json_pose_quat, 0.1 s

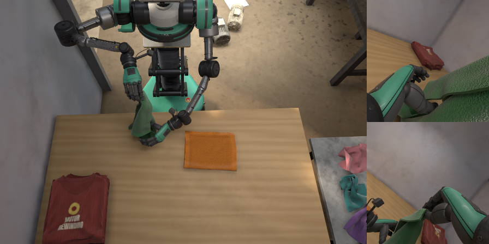R 545 -101 1151, 64 14 -76, 74 18 65, 0, tips 14 37 125, 22 51 126, 3 50 126, -13 47 122, -28 49 110. L 623 -112 923, -22 -92 -33, -97 23 -1, 73, tips 15 -3 124, 21 -91 125, 4 -91 126, -13 -91 122, -28 -92 108. Base. Camera 1113 79 2176, -40 1 -92, 2 100 0
{"right": {"position": [0.545, -0.101, 1.151], "rotation": [0.222, 0.582, 0.735, 0.268], "gripper": 0.000, "thumb": [0.014, 0.037, 0.125], "index": [0.022, 0.051, 0.126], "middle": [0.003, 0.050, 0.126], "ring": [-0.013, 0.047, 0.122], "little": [-0.028, 0.049, 0.110]}, "left": {"position": [0.623, -0.112, 0.923], "rotation": [0.452, 0.504, -0.642, 0.360], "gripper": 0.073, "thumb": [0.015, -0.003, 0.124], "index": [0.021, -0.091, 0.125], "middle": [0.004, -0.091, 0.126], "ring": [-0.013, -0.091, 0.122], "little": [-0.028, -0.092, 0.108]}, "base": [0.000, 0.000, 0.000]}

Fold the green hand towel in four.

{"right": {"thumb": [0.016, 0.056, 0.118], "index": [0.020, 0.041, 0.122], "middle": [0.004, 0.045, 0.124], "ring": [-0.013, 0.048, 0.122], "little": [-0.028, 0.050, 0.110]}, "left": {"position": [0.624, -0.112, 0.930], "gripper": 0.088, "thumb": [0.015, 0.005, 0.124], "index": [0.021, -0.098, 0.125], "middle": [0.004, -0.098, 0.125], "ring": [-0.013, -0.099, 0.122], "little": [-0.028, -0.099, 0.106]}}
